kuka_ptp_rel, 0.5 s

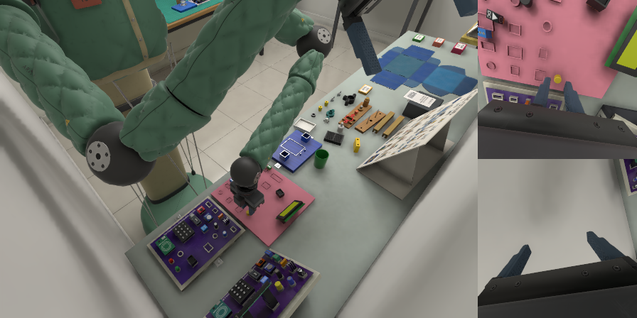R joints 67 -4 -49 93 -4 -116 -41, 863 150 1493, 78 -27 -57, -58 4 -81, 110. L joints 52 36 -93 103 53 -74 -11, 607 88 836, 0 0 -100, 100 9 0, 27. Torso joints 945. Camera 982 -190 1649, -53 37 -76, 63 78 -6

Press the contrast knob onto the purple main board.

L: PTP_REL {A1 -0.39, A2 -0.45, A3 -0.41, A4 -1.17, A5 -0.35, A6 0.85, A7 -0.23}
